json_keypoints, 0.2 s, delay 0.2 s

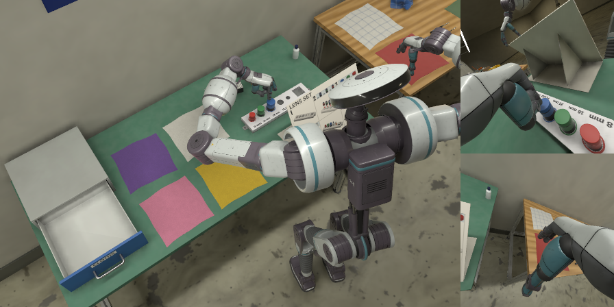R 518 -502 282, 0 0 -100, 99 -15 0, 119, tips 21 -14 152, 30 130 154, 6 130 155. L 652 114 108, -17 -25 -95, 28 92 -29, 0, tips 30 -54 100, 26 -60 154, 8 -55 93. Base. Camera -620 606 1742, 52 -11 -85, -28 -96 -5
{"right": {"points": [518.0, -501.9, 402.1, 448.8, -492.0, 282.3, 586.3, -512.3, 281.9], "thumb": [21.3, -13.6, 151.9], "index": [29.9, 129.6, 153.6], "middle": [5.8, 130.3, 154.5]}, "left": {"points": [671.9, 144.5, 222.9, 654.8, 123.6, 105.5, 649.2, 105.3, 111.3], "thumb": [29.6, -54.4, 99.8], "index": [25.9, -60.0, 153.8], "middle": [8.3, -54.6, 93.0]}, "base": [0.0, 0.0, 0.000]}

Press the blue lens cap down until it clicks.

{"right": {"points": [518.0, -502.0, 402.1, 448.8, -492.2, 282.3, 586.4, -512.4, 281.9], "thumb": [21.2, -13.5, 151.9], "index": [30.0, 129.5, 153.6]}, "left": {"points": [671.7, 144.1, 216.3, 654.8, 123.3, 98.9, 649.2, 105.0, 104.7], "thumb": [29.7, -55.3, 99.7], "index": [25.9, -59.4, 154.0], "middle": [8.2, -54.3, 93.2]}, "base": [-0.2, 0.1, 0.000]}
